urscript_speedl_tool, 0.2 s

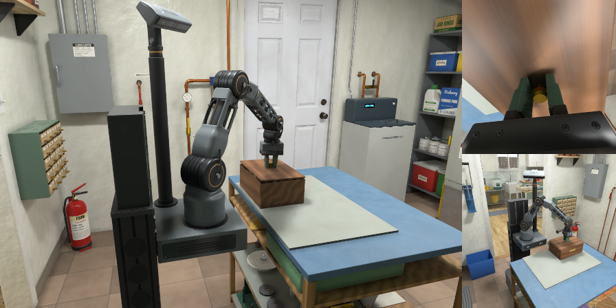R 173 412 1328, -3 100 -1, -99 -3 -11, 23. Base. Camera 561, 0 26 96, 100 1 0

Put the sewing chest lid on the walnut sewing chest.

speedl(in_tool([0.001, 0.000, 0.022, 0.10, -0.01, 0.00]), a=5)
rq_move(255)
set_base([0.000, 0.000, 0.00])
